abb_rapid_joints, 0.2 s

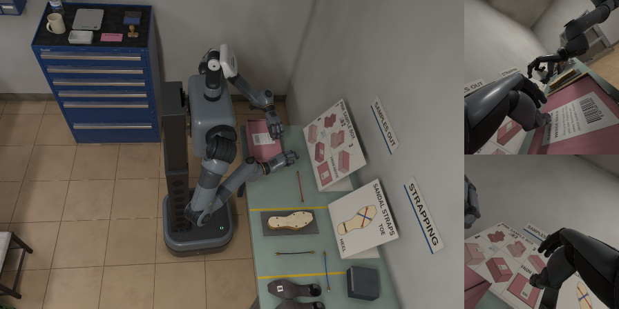R joints -26 34 -36 134 88 30 -81, 448 -99 164, 87 16 -47, 46 8 88, 50, tips 16 14 124, 27 80 125, 6 81 125, -13 40 66. L joints 8 65 -47 107 -38 35 75, 408 86 121, 11 -54 -83, -16 82 -55, 20, tips 17 -28 123, 25 -65 125, 6 -64 125, -14 -64 121. Torso joints 741. Base. Camera -114 -969 1543, 16 55 -82, 98 -16 9
T_ROB_R: MoveAbsJ [-26.0,33.6,-35.7,134.5,88.4,30.4,-80.8], vmax, fine, tool0;
T_ROB_R: g_MoveTo 50.0;
T_ROB_R: Set_thumb [16.3,13.6,123.9];
T_ROB_R: Set_index [26.5,79.6,124.7];
T_ROB_R: Set_middle [5.6,80.5,124.9];
T_ROB_R: Set_ring [-13.1,40.1,66.4];
T_ROB_L: MoveAbsJ [8.0,65.1,-46.8,107.5,-38.0,35.5,74.8], vmax, fine, tool0;
T_ROB_L: g_MoveTo 20.2;
T_ROB_L: Set_thumb [16.9,-28.0,123.4];
T_ROB_L: Set_index [25.2,-65.0,124.5];
T_ROB_L: Set_middle [5.6,-64.3,124.7];
T_ROB_L: Set_ring [-14.1,-64.2,120.9];
Set_torso [741.4];
Set_base [0.0,0.0,0.0];

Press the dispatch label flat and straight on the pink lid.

T_ROB_R: MoveAbsJ [-25.9,33.6,-35.7,134.4,88.5,30.4,-80.7], vmax, fine, tool0;
T_ROB_R: g_MoveTo 50.2;
T_ROB_R: Set_thumb [16.4,13.3,123.9];
T_ROB_R: Set_index [27.0,79.7,124.7];
T_ROB_R: Set_middle [5.6,80.6,124.9];
T_ROB_R: Set_ring [-13.3,40.0,65.7];
T_ROB_L: MoveAbsJ [7.7,63.0,-47.8,105.0,-38.2,35.8,72.8], vmax, fine, tool0;
T_ROB_L: g_MoveTo 15.8;
T_ROB_L: Set_thumb [16.9,-32.0,122.4];
T_ROB_L: Set_index [25.1,-63.0,123.5];
T_ROB_L: Set_middle [5.6,-63.3,123.7];
T_ROB_L: Set_ring [-14.6,-64.1,120.9];
